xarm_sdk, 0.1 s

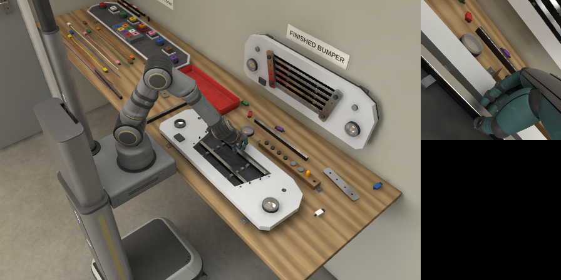R 419 -180 57, 0 0 -100, 100 5 0, 11, tips 12 24 105, 20 49 105, 4 46 104. Base. Camera -327 -948 1162, 44 56 -70, 78 -62 0
arm.set_servo_cartesian([418.7, -180.3, 57.3, -180.0, 0.0, 92.7])
arm.set_gripper_position(120)
arm.move_thumb(12.4, 23.8, 104.8)
arm.move_index(19.6, 49.2, 105.3)
arm.move_middle(4.3, 46.2, 104.3)
base.move(0.0, 0.0, 0.0)

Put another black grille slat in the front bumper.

arm.set_servo_cartesian([418.3, -180.2, 68.2, -179.9, 0.0, 92.7])
arm.set_gripper_position(171)
arm.move_thumb(12.4, 22.2, 103.8)
arm.move_index(19.6, 51.2, 105.4)
arm.move_middle(4.3, 51.2, 105.3)
base.move(0.1, -0.1, 0.0)
